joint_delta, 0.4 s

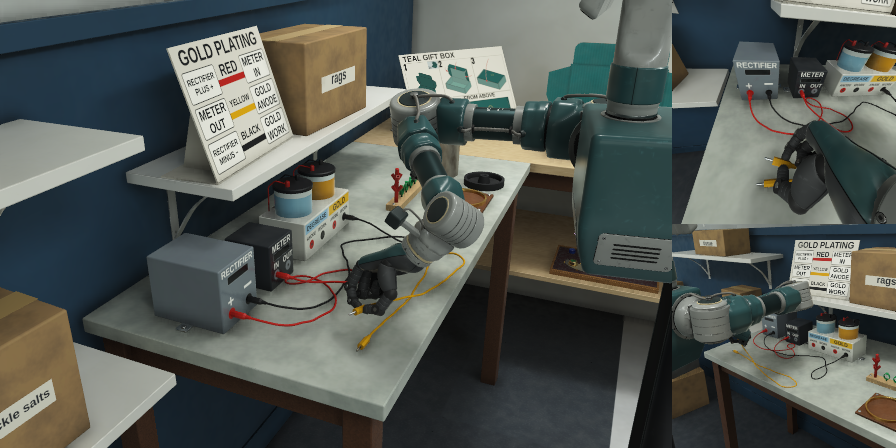R joints 89 11 -107 124 -138 96 -16, 426 111 48, 23 43 -87, 81 -59 -8, 1, tips 17 35 106, 19 57 108, 7 45 64, -10 42 57, -22 42 52. Torso joints 586. Base. Camera 202 1002 614, 26 -88 -40, -96 -28 -1

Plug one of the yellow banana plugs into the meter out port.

R504517569392620561606499t501503498i501496498m500500500r499500500l500500500 T502 B500500500
